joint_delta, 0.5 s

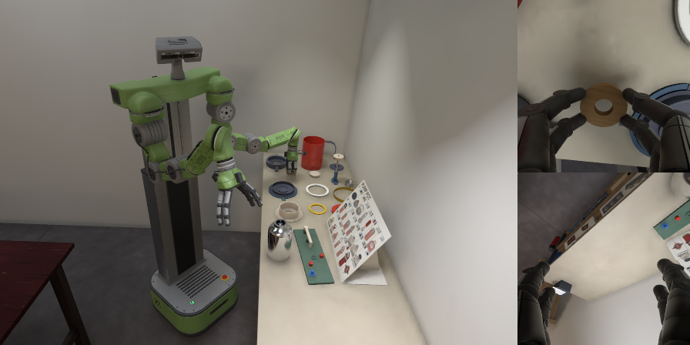R joints 3 22 80 36 119 150 25, 636 -225 433, 41 -2 -91, 0 100 -2, 126, tips 18 -74 147, 18 74 147, -18 74 147, -18 -74 147. L joints 76 5 54 36 142 115 -158, 199 670 58, 0 1 -100, 72 -69 0, 43, tips 19 30 146, 18 -29 146, -18 -30 146, -18 30 146. Torso joints 721. Base. Camera 1262 -855 1086, -57 65 -49, 74 67 2

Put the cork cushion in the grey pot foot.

R499499501500499501500500 L393250626662465564571485t500492498i500512497m500512497r500488498 B500500500
